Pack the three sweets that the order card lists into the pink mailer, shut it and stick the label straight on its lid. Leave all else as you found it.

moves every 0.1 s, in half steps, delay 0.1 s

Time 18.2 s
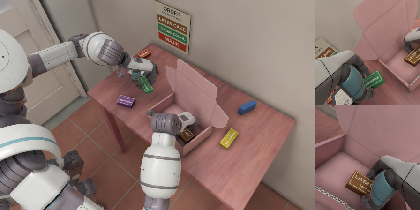C555 R515738378500600500579500562049t522521653i530590655m506590654e472726257 L473704427500600500410500456036t522472653i530415654m506415655e383699496

R498500501t500506499i500496499m500498499
Rt501500500i500499500m500499500
Rt500499500i500501500m500501500
Ri500501500
Rt499500500i500501500m500501500
Rt500499500i500501500m500502500
Rt500496500i500506500m500506500
Rt500492500i500511500m500510500
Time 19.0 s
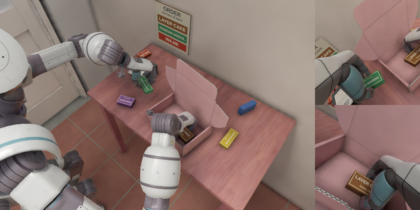C555 R515738378500600500579500562055t521518653i530593655m506593655e472726257 L473704427500600500410500456036t522472653i530415654m506415655e383699496

Rt500494500
Rt500498500i500505500
Rt500501500
hold
Rt500501500
hold
R500484500
R500458500
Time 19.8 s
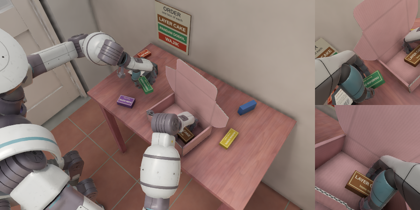C555 R515738378500600500579500562069t521513653i530603655m506602655e472726257 L473704427500600500410500456036t522472653i530415654m506415655e383699496

R500430500
R500412500
R498410488
R493420466
R506442442 L508500488500498500500e511484500
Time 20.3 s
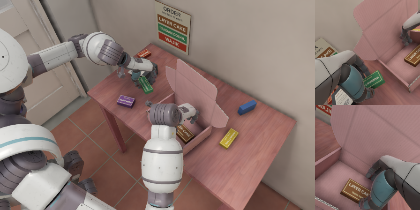C555 R515719377500600500579500562069t521513653i530603655m506602655e478720261 L473704427500600500410500456036t522472653i530415654m506415655e383699496

R530466427 L524502467502496499500e532456499
R550484419 L542504447502494499500e553430493
R559490420 L557508435501492497500e568420481
R562490421 L563510429501492497500e577424466
R562490423 L563510429501492497500e577442455
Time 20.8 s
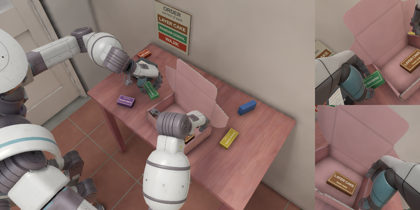C555 R523710358500600500579500562069t521513653i530603655m506602655e474710245 L481705417501600501412501453036t522472653i530415654m506415655e394687494

R562488423 L560510428500490496500e577470443
R561490423 L560510428500490496500e575470439
R554492430 L562510427503492497500e574450437
R545492444499502498500 L562508427503492497500e571434434
R529494463 L560508428500492496500e563454431
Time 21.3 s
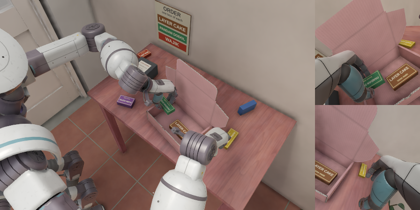C555 R539707338499600500578500562069t521513653i530603655m506602655e468701231 L498709398503600503416504445036t522472653i530415654m506415655e414674479

L561510430500492496500e559484426
L553510437500492496500e552500429
R501500502 L543508449501494497500e538502443
R500498500 L528502468501496497500e522500464
hold
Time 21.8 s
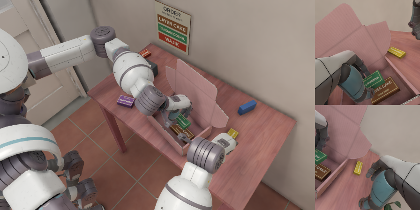C555 R543707333500600500579500561069t521513653i530603655m506602655e466699229 L513712380504600504421506439036t522472653i530415654m506415655e429668460

L499498498
hold
hold
L502530499
L500558500
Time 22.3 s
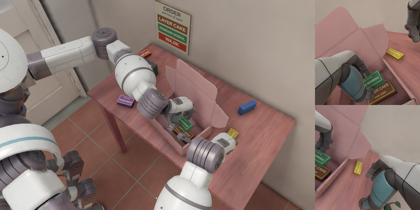C555 R543707333500600500579500561069t521513653i530603655m506602655e466699229 L514712379505600505421507439036t522472653i530415654m506415655e431668458

L498574501e494540502
L500568500e494532502
L500552500e497524499
L500530500
L497514499
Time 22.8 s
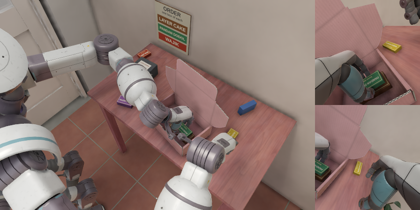C555 R543707333500600500579500561069t521513653i530603655m506602655e466699229 L515728379505600505421507439036t522472653i530415654m506415655e430677458

hold
L500500500
hold
L500502500t501491498i500505499
Lt500497500i500502500m500501500
Lt500501500i500499500m500499500
hold
Lt500501500i500499500m500499500
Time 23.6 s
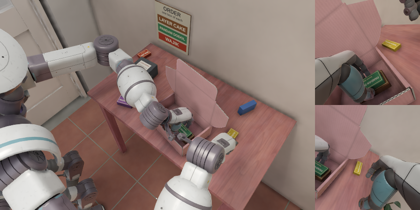C555 R543707333500600500579500561069t521513653i530603655m506602655e466699229 L514730379505600505421507439039t522473653i530414655m506414655e429678458

Li500499500m500499500
Lt500503500i500497500m500497500
Lt500507500i500493500m500492500
Lt500509500i500490500m500490500
Lt500510500i500489500m500489500
Lt500510500i500489500m500489500
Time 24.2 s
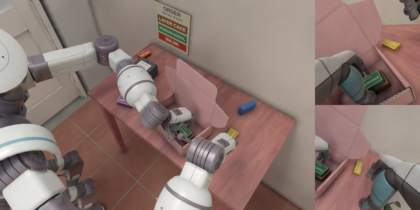C555 R543707333500600500579500561069t521513653i530603655m506602655e466699229 L514730379505600505421507439056t522481653i530405655m506404655e429678458

Lt500511500i500489500m500489500
Lt500511500i500489500m500489500
Lt500511500i500489500m500489500
Lt500507500
hold
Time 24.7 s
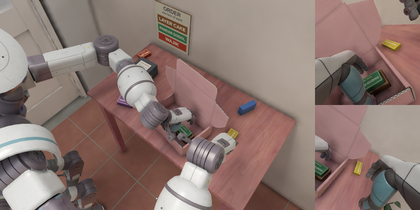C555 R543707333500600500579500561069t521513653i530603655m506602655e466699229 L514730379505600505421507439090t522498654i530387655m506387655e429678458

hold
hold
L500494500
L500468500
L498438501e503466503
L486418508e499452513
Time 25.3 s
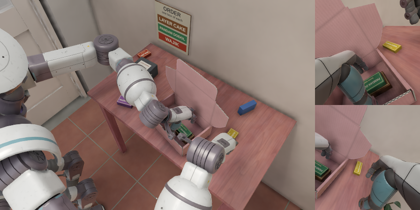C555 R543707333500600500579500561069t521513653i530603655m506602655e466699229 L515725379506600504421507439094t522500653i530385655m506385655e430677458

L469412518e489430528
L445432536498500501500e471428552
L426458552499500503500e453428572
L420482569e442442578
L423488579499500503500e431462582
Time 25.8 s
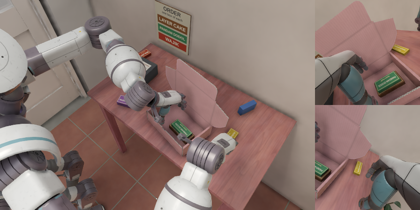C555 R543707333500600500579500561069t521513653i530603655m506602655e466699229 L501708387506600504421507439094t522500653i530385655m506385655e424660468

L430500585e425490582
L436504589e421500578
L436508591500500504500e415506575
L438504590e411504570
L441504591499500503500e405504566
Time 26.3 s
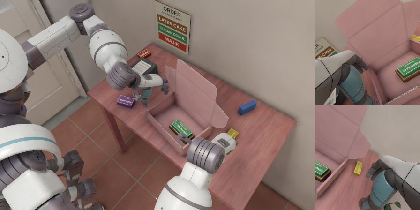C555 R543707333500600500579500561069t521513653i530603655m506602655e466699229 L483708411505600503421506439094t522500653i530385655m506385655e403656490

L449504595499500503500e401502561
L460504601e396502559
L469504604499498503500e398502552
L478504605499500503500e404510541
L483504607499500503500e407522536
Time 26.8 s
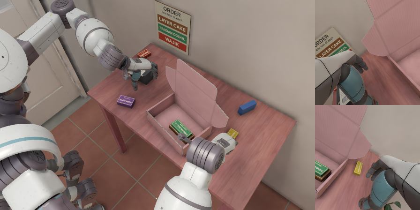C555 R543707333500600500579500561069t521513653i530603655m506602655e466699229 L472709437503600502421504439094t522500653i530385655m506385655e376657507

L486506608e409520531
L488504608e415510524
L490502609500500500500e421504517
L490504607e423504517
L490504609498500501500e428502513
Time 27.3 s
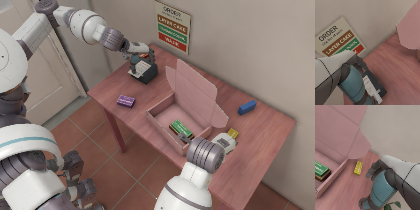C555 R543706333500600500579500561069t521513653i530603655m506602655e466699229 L468710467502600502421502439094t522500653i530385655m506385655e352661515

L488508609e435504508
L490508609500500500500e442502505
L491518606e450506504
L493524605500500500500
L496530602
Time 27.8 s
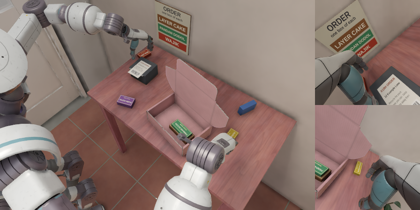C555 R543707333500600500579500561069t521513653i530603655m506602655e466699229 L466713496501600500420501439094t522500653i530385655m506385655e336662517

L499542597500500500500
L499552588e485514499
L500558562500498500500
L500554532
L499534509
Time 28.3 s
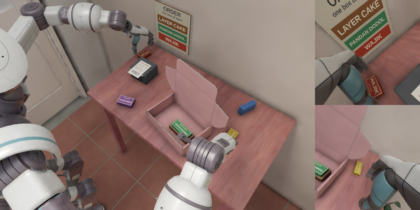C555 R543706333500600500579500561069t521513653i530603655m506602655e466699229 L465726518500600499421499439094t522500653i530385655m506385655e330666517

L501510502
hold
hold
L501512497t500499500i500501500m500501500
L501524497t500498500
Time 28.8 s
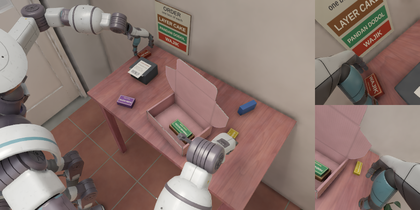C555 R543707333500600500579500561069t521513653i530603655m506602655e466699229 L465729518500600500421500439094t522500653i530385655m506385655e329668517

L501528497t500494500i500504500m500502499
L502526499t499500500i500501500m500500499
L500526500t500501500i500499500
L500526500t500502500m500499500
L500516500
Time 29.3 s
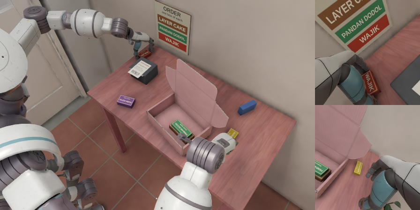C555 R543707333500600500579500561069t521513653i530603655m506602655e466699229 L466736518500600500421500439091t521498653i530386655m506386654e330671517

Le504494500
hold
hold
Lt500499500i500502500m500502501
Lt500496500i500505500m500505500
Lm500505500
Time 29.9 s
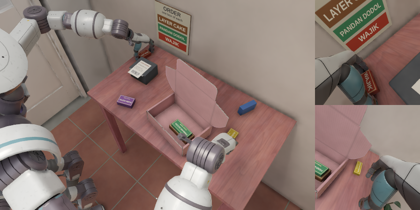C555 R543707333500600500579500561069t521513653i530603655m506602655e466699229 L466738518500600500421500439091t521498653i530387655m506386655e330670517

Lt500496500i500505500m500505500
Lt500496500i500505500m500505500
Li500505500m500505500
Lt500496500i500505500m500505500
Lt500496500i500505500m500505500
